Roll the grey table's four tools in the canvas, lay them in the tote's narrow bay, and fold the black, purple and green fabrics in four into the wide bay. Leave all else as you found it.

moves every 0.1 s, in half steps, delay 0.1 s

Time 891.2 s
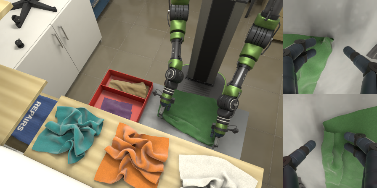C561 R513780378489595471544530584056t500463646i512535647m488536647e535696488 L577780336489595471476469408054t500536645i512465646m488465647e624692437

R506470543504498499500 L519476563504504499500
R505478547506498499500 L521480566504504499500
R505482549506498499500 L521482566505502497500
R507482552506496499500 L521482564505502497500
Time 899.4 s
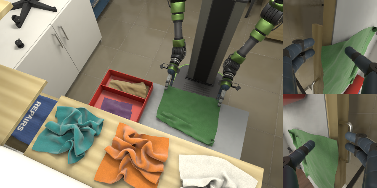C561 R520793427474569433525572565057t500462646i512537647m488537647e535696525 L596793398474569433475428435058t500538645i512463646m488463647e654696477

R498494490t500502500i500499500m500499500 L498496490t500498500i500501500m500501500
R499494496502500498500t500507499i500495499m500495499 L498494498502500498500t500493499i500505499m500505499
R500492502504500499500t500501500i500499500m500499500 L500492502504500499500t500499500i500501500m500501500
R501490504504500499500t500505499i500495499m500496499 L501490504504500499500t500495500i500504500m500504500
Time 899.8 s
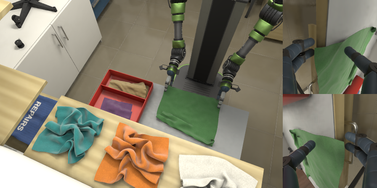C561 R519792425474570433525572565054t500464645i512536647m488536646e536696524 L595792395474570433475428435055t500536645i512464646m488464646e653696477

R503490505504500499500t500502500i500498500m500498500 L501490504504500499500t500499501i500502501
R501490504505500497500t500503500 L501490504507500497500t500497500i500502500m500502500
R501490504507500497500t500507499i500495500m500495500 L501490504t500493499i500506500m500506500
R502488502t500503501m500496501 L501490504506500499500t500496500i500505500m500505500
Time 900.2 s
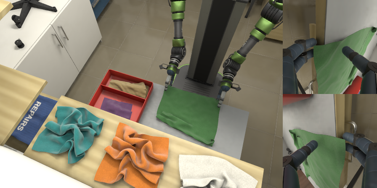C561 R519791425475572435526569567047t500468645i512532646m488533646e536696527 L596791396475572435474431433048t500532645i512467646m488467646e655696479

R501488504506500499500t500504501m500496501 L501490504504500499500t500496500m500505500
R501490504i500496501m500496501 L501488504504500499500t500501501i500501500m500501500
R501490504506500499500t500504500i500496500m500495500 L501490504505500497500t500496499i500503499m500503499
R501490504505500497500i500496501m500495500 L501488504504500499500t500498500i500502500m500502500
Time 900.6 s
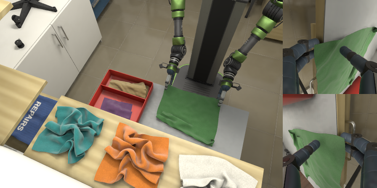C561 R520789426475575438527567569038t500473646i512528646m488528647e536695530 L596789396476574438473433431039t500528645i512472646m488472646e657695481

R501490504505498497500t500505500i500495500m500494500 L501490504506500499500t500496500i500504500m500504500
R501492504504500499500t500503499i500498499m500498499 L501492504506500499500t500497501i500504501m500504501
R502496502506500499500t500508498i500494499m500495499 L502496502506500499500t500496500i500504500m500504500
R502496502506500499500t500501500i500498500m500499500 L502496502505500497500t500496500i500504500m500505500
